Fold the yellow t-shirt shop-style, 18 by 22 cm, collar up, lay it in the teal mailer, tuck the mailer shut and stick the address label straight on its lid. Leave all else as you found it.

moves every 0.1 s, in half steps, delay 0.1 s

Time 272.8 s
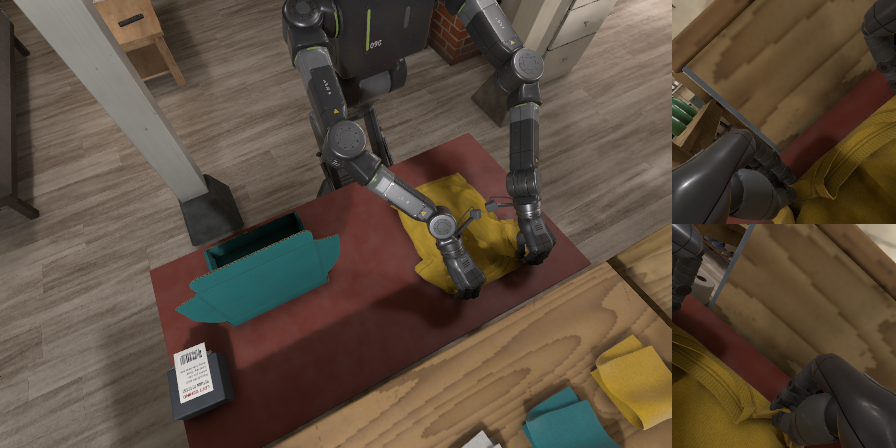C561 R579726322512597481552478418000t514541624i522551626m504552625r487551622l472554610e497656390 L621726342507597479470522593000t514459624i522447626m504447625r487449622l472447610e615657449

R502496494t501483500i499517499m500515500r501508499 L503496497t501518501i500484500m500485501r501491499
R501496496m500509500r500506499l501507499 L501496496t500513501i500491500m500491501r501493500l501494499
R503494497t500496500i500506500l500504500 L501496498t500504500i500498499r500495500
R503494497i500500501l500503500 L501496496i500501500
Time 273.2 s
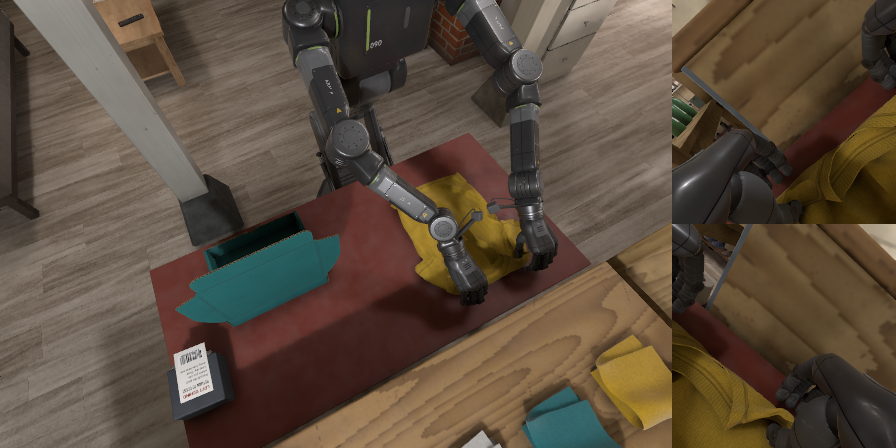C561 R579726320512597481552478417029t515525624i521569625m504568625r487567622l472569609e499656391 L622726341507598479470522593028t515475624i521431626m504432625r488433622l472431609e614657448

R503494497 L501496496
R501492498 L501492496
R499474497 L503472499
R499450497 L500450500
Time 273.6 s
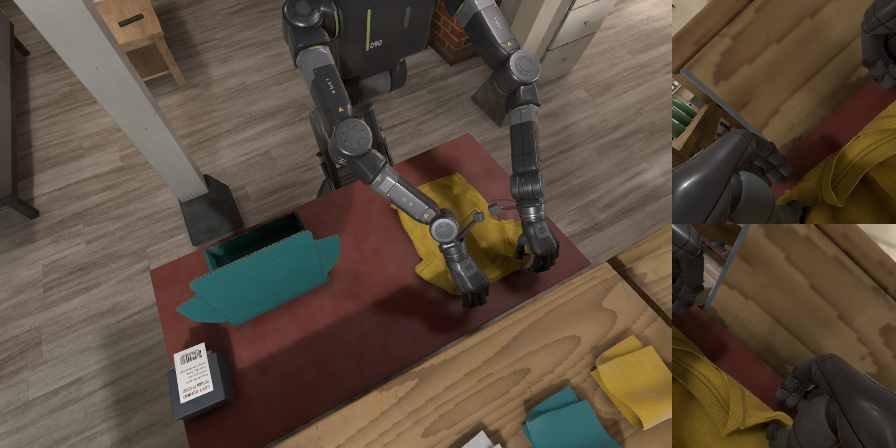C561 R580725319512597481552478418027t515526624i521567626m504568625r487568622l472570609e501656391 L622725340507597479470522593027t515474624i521432626m504432625r487432622l472430609e612656447

R499434497 L502434501
R499436502e481466481 L500434500
R499458502 L501456503
R499480502
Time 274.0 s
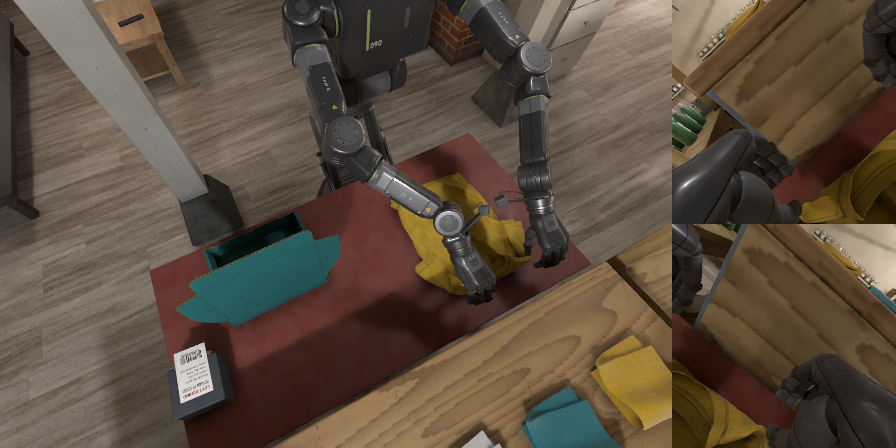C561 R580713319512597481552477418027t515526624i521567626m504568625r487568622l472570609e496649387 L623713339507597479470523593027t515474624i521432626m504432625r487432622l472430609e618651448

hold
hold
hold
hold
hold
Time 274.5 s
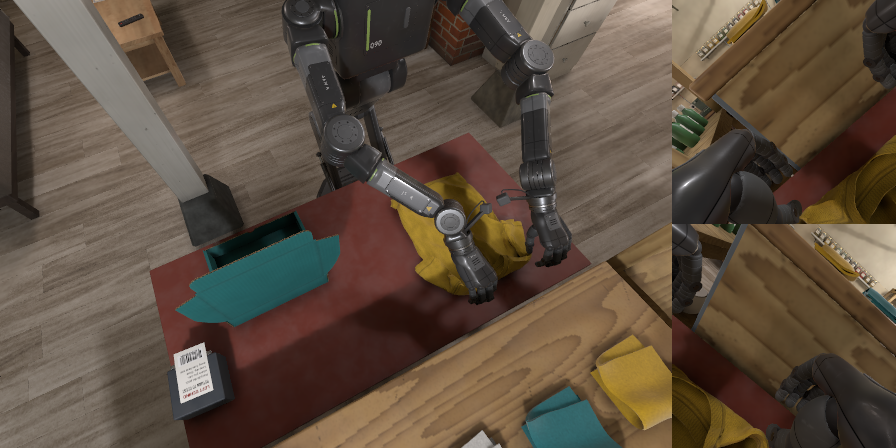C561 R580713318512597481552478418027t515526624i521567626m504568625r487568622l472570609e496649387 L623713339507597479470522593027t515474624i521432626m504432625r487432622l472430609e618651448

hold
hold
R487476519501498503500t500495500i500505499m500505500r500505500l500505500e466496482 L493476521502502501500t500505500i500495500m500495500r500495500l500495500e532500519
R476454534503494503500t500490500i500510499m500510500r500510500l500510500 L489454541504504501500t500510500i500490500m500490500r500490500l500490500e558488534
R465438548505492504500i500510500 L486436556506506502500
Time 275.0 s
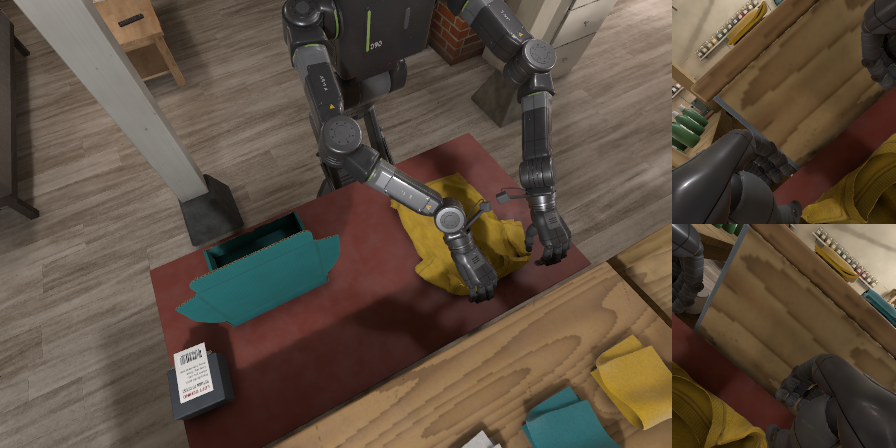C561 R578710321511598482553479418035t515522624i521571625m504572625r487573622l472575609e491648385 L622710342506598480470521593035t515478624i521428626m504428625r487428622l472426609e624651452

R464434551505492504500 L483432560508506502500
R463442555507490504500 L479440563508506502500
R463452555507490504500 L479452565508506502500
R459466560509490505500 L478466568508508502500
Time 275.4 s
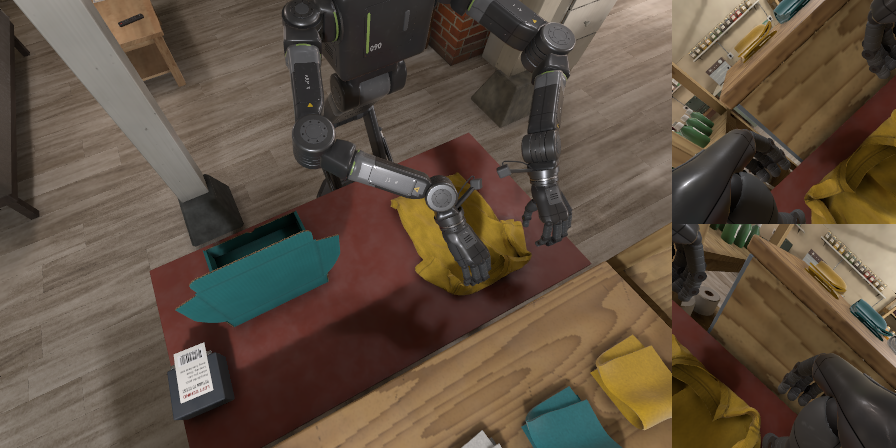C561 R571699331510598486559483421047t515516624i521578625m504578625r487578622l472580609e478643382 L618699354505599484474517595047t515484624i521422626m504422625r487422622l472420609e634645460

R457480566507492504500e442480496 L476480574510508503500e538484544
R454490571507492504500 L473492582510506503500e536488545
R452494575507492504500 L470496585508506502500e534492549
R449498580506494506500 L469498589506506500500e532496550
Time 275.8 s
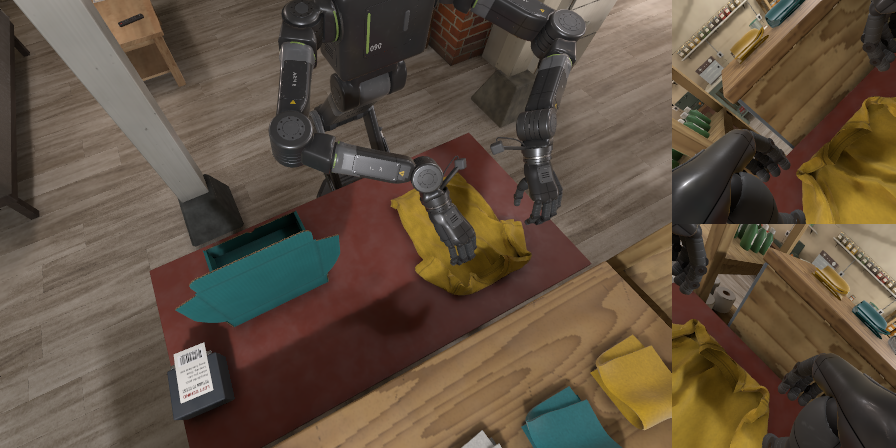C561 R563697344508599490563488423047t515516624i521578625m504578625r487578622l472580609e466640381 L614697368503599488478512597047t515484624i521422626m504422625r487422622l472420609e642643469

R448500582506494506500 L468500591508508501500e528496549
R447500584504494506500 L468500593508508501500e526496550
R450500582505494504500 L466500592508506502500e524496550
R450500582505494504500 L464500591508506502500
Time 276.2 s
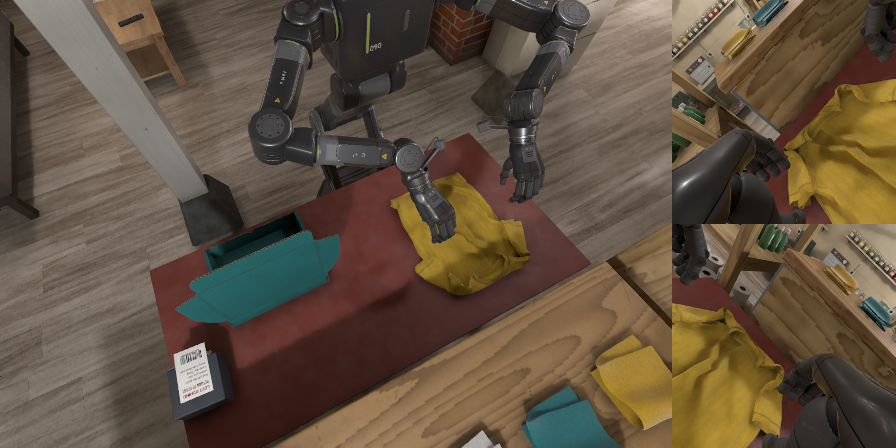C561 R553697359505600493566491426047t515516624i521578625m504578625r487578622l472580609e456639383 L608697385502600492482508598047t515484624i521422626m504422625r487422622l472420609e647642479

R450502582507494504500 L466502592508506502500
R451500579507494504500 L467500588506506502500
R454500577505494504500 L466500584506506502500
R455502574504494506500 L468502580506506500500
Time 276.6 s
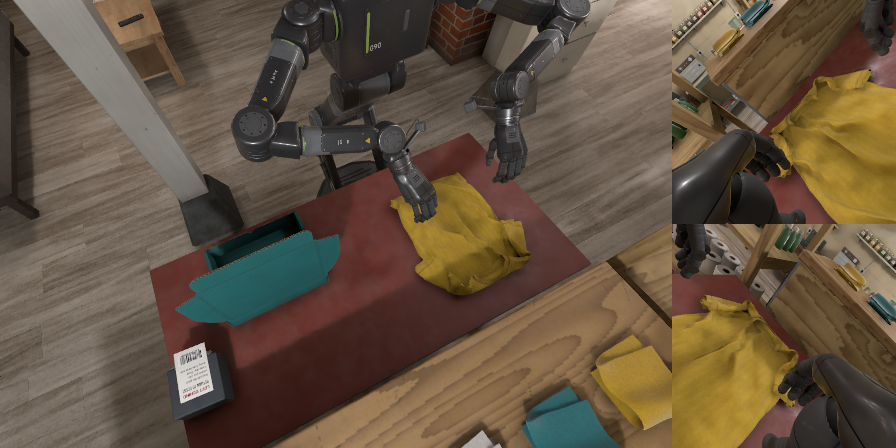C561 R544697375503600497569495428047t515516624i521578625m504578625r487578622l472580609e447640385 L601697402501600496486505599047t515484624i521422626m504422625r487422622l472420609e650643488

R457502574504494506500e469496511 L468502578506506500500e510494533
R458502570e473496510 L468502578506504502500
R461500567503496503500 L470502572506504502500
R472502546 L480502548
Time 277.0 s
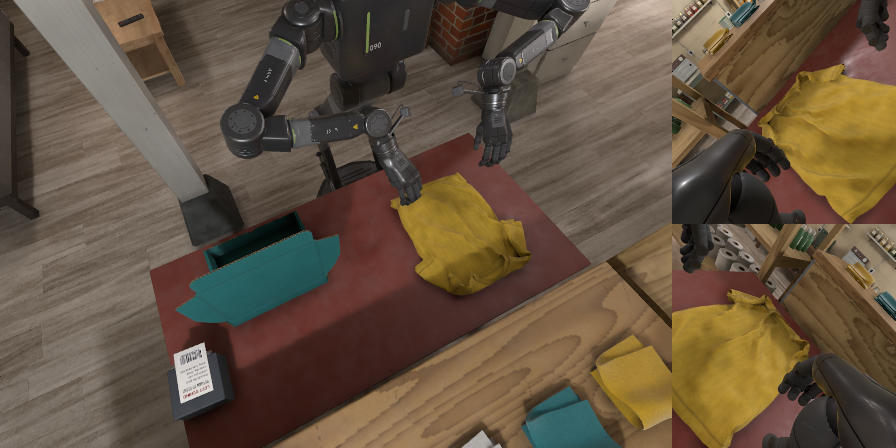C561 R536698388501600499571499430047t515516624i521578625m504578625r487578622l472580609e441639387 L595698417500600499489501599047t515484624i521422626m504422625r487422622l472420609e652642495

L491500522
hold
hold
hold
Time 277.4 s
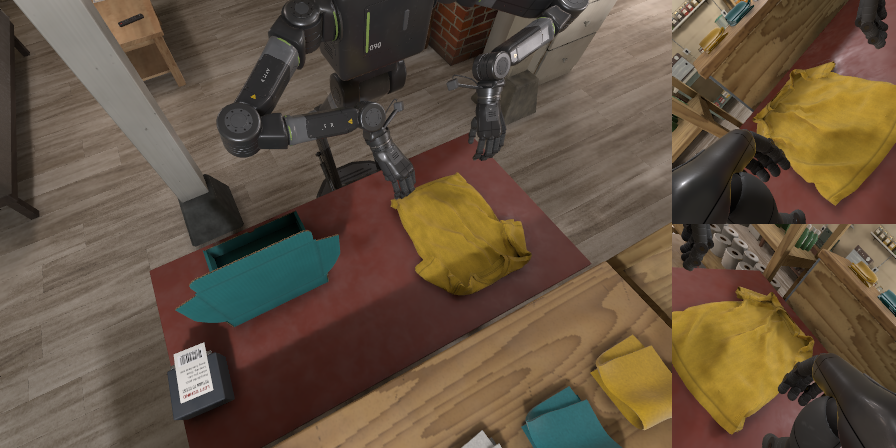C561 R534698391500600499572500430047t515516624i521578625m504578625r487578622l472580609e440640388 L594698420500600500489500599047t515484624i521422626m504422625r487422622l472420609e652642496

L500498500
hold
R500498500
hold
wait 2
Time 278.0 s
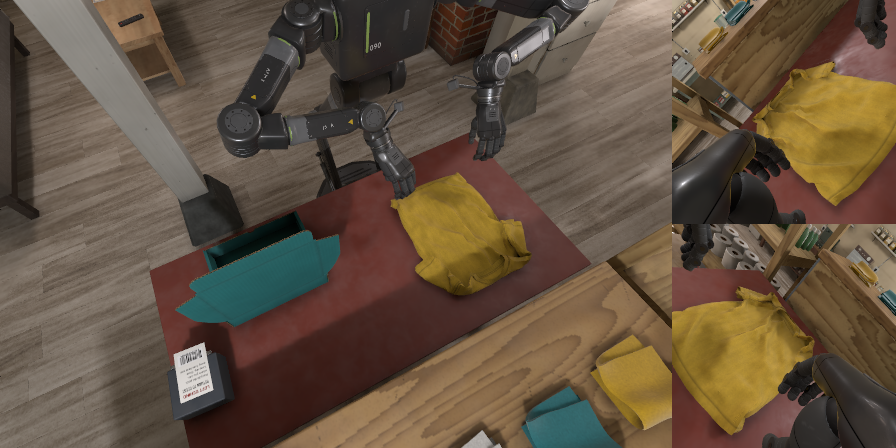C561 R534698390500600500572500431047t515516624i521578625m504578625r487578622l472580609e440640388 L594698420500600500489500599047t515484624i521422626m504422625r487422622l472420609e652642496

R511512512503498499500 L482512498499502502500
R522526524503496497500 L463524496499504504500
R529540535506494496500 L449538494500506506500
R531546535506494496500 L450542492500506506500
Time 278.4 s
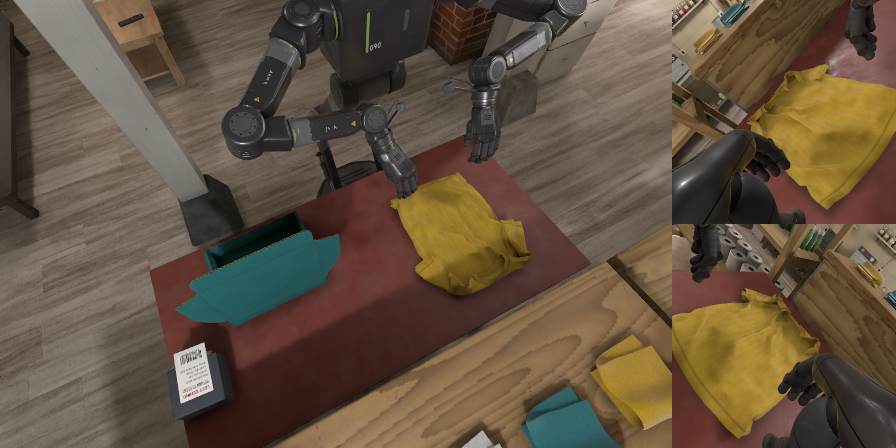C561 R538703394501600501573500432047t515516624i521578625m504578625r487578622l472580609e443643387 L589702419498600500491500600047t515484624i521422626m504422625r487422622l472420609e650646492

R529550533506492496500 L452548493500508506500
R529554528504492495500 L456554494498508506500
R522556522504494495500 L464558495498508506500
R519560519504494495500 L472558495500506506500
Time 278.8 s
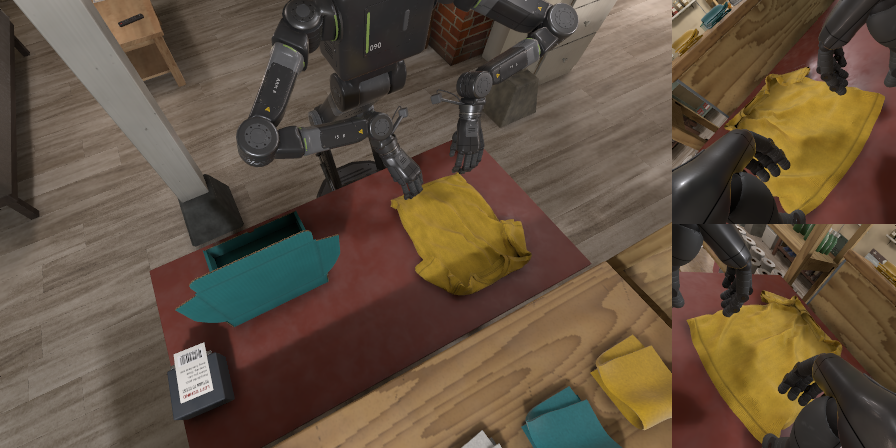C561 R543713399504600505577500436047t515516624i521578625m504578625r487578622l472580609e448651388 L580712417494600500496500600047t515484624i521422626m504422625r487422622l472420609e647654488

R515560513503496497500e514536502 L478558495e489536490
R512558508 L485558495499502504500e489534490
R509554505 L489558496
R507546504 L493548496
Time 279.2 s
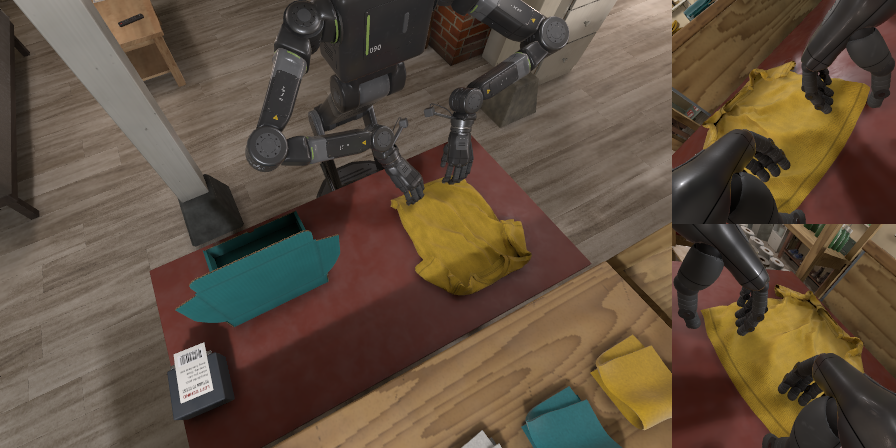C561 R546725401505600507578500437047t515516624i521578625m504578625r487578622l472580609e451658388 L577724416491600500498500600047t515484624i521422626m504422625r487422622l472420609e644660486

R503530503 L496532501
R501514503 L497514501
hold
hold
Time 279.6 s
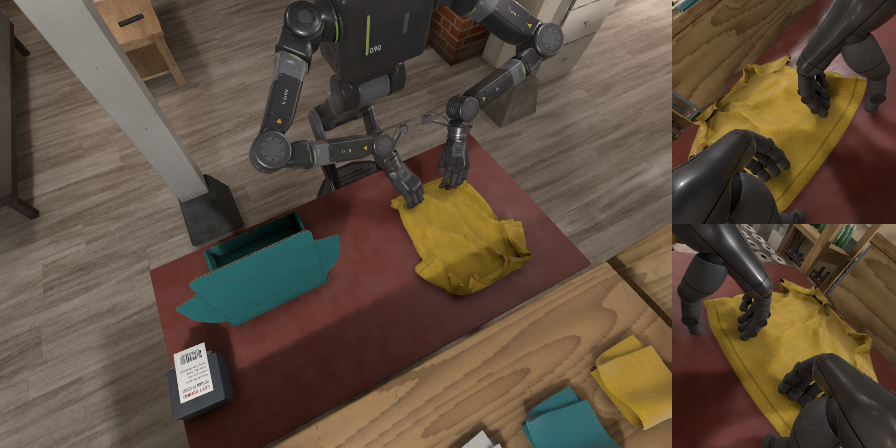C561 R547728401506600506578500437047t515516624i521578625m504577625r487578622l472580609e452660389 L576728416491600500498500600047t515484624i521422626m504422625r487422622l472420609e643663486

Rm500501501
hold
L500500500
Lm501500500
Rr501500499 L501500498
hold
Rm500502501 L500500500
hold
Rt500505500i500495500m500496501r499496501l500496500 Lt500495500i500506500m499505500r500505500l500505500
R500502500 L500500500
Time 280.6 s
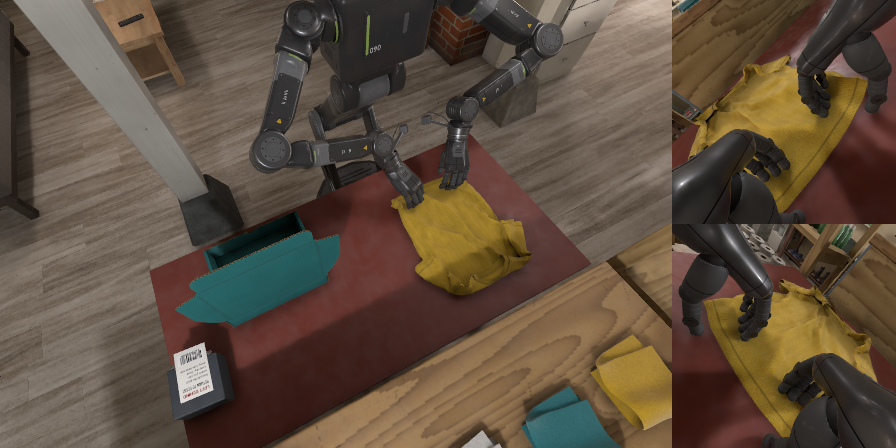C561 R547728401506600506578499437047t515516624i521578625m504577625r488578621l472580609e452660389 L576728416491600500498500600047t515484624i521422626m505423625r487422622l472420609e643663486

Ri500495500m500495500r499496501l500496500 L501500498t500495500i500506500r500505500l500505500
R500502500t500504500i500494500m500495500r500495500l500495500 L501500496t500496500i500506500m500505500r500505500l500505500
R500502500t500504500i500495500m500495500r500494500l500495500 Lt500496500i500506500r500505500l500505500
R501502498i500494500m500495500r500494500l500495500 L499500497t500496500i500507499m500504500r500505500l500505500
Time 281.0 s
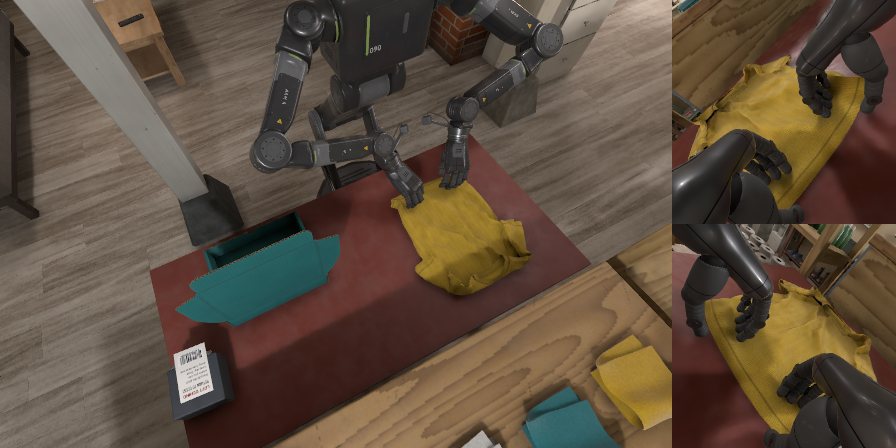C561 R547728401506600506578499437035t515521624i521571626m504572625r487572622l472574609e452660389 L577728415491600500498500600034t515479624i521430626m504429625r487429622l472427609e643663486

Rt500504500i500494500m500496500r500494500l501495500 L499498497t500496500i500507499m500504500r500505500l501505500
R500502500t500504500i500494500m500496500r500494500l501495500 L499498497t500496500i500506500m500504501r500505500l501505500
R500502500i500494500m500496501r500494500l500495500 L499498497t500496500m500504500r500505500l500505500
R502500501t500504500i500494500m500496501r500494500l500495500 L499500497t500495500i500504500m500505500r500505500l500505500
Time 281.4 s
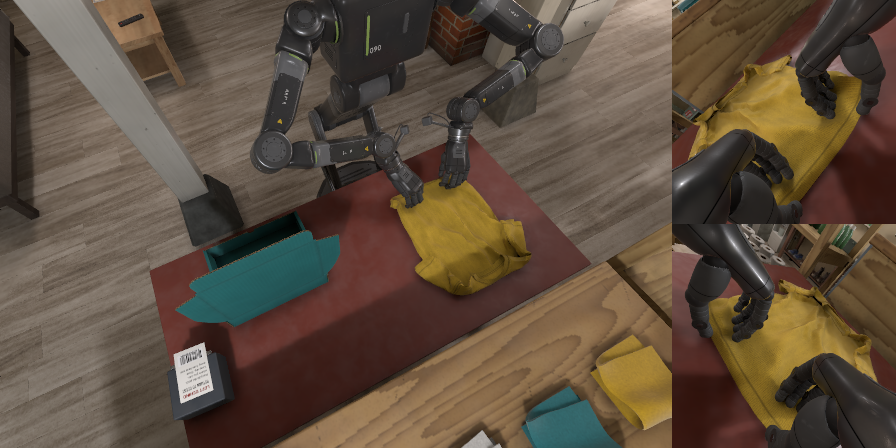C561 R548728401506600506578499437025t515526624i521565626m504566625r487565622l473568609e452660389 L577728414491600500498500600023t515474624i521438625m504434625r487435622l473434609e643663485

R500500500t500504500i500493499m500496500r500494500l500495500 L499500497t500495500i500506500m500505500r500505500l500505500
R500502500t500504500i500493499m500495500r500494500l500494500 Lt500495500i500506500m500504500r500505500l500505500
R501502498t500504500i500494499m500496500r500494500l500494500 L501498498t500495500i500505500m500504500r500505500l500505500
Rt500504500i500495500m500496501r500494500l500494500 L501500498t500495500i500506500m500505500r500505500l500505500
